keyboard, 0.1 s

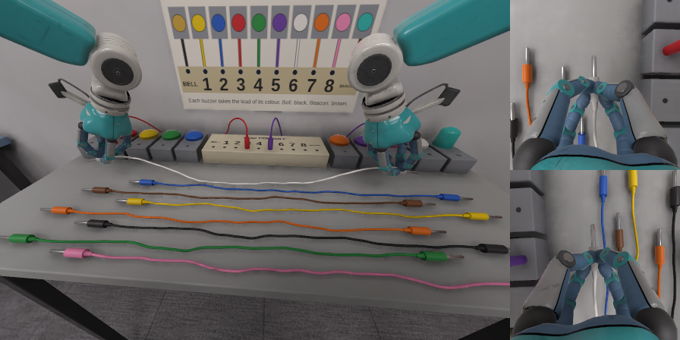R 293 207 311, 53 84 -5, -68 39 -62, 5, tips 0 -5 122, 5 0 122, 0 14 122, -15 0 122. L -346 208 361, -54 84 4, -56 -39 73, 6, tips 0 4 121, 6 0 121, 0 -15 121, -15 0 121. Base. Head 0 35. Camera 277, 0 57 82, 100 0 0

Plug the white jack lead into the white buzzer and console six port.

R> d5 r13 w2 i1 e2 j2 x5 thumb 0 1 -1 index -1 0 -1 middle 0 -1 -1 ring 1 0 -1 L> d13 r11 w1 i1 q2 l2 x6 thumb 0 -1 -1 index -1 0 0 middle 0 1 -1 ring 1 0 -1
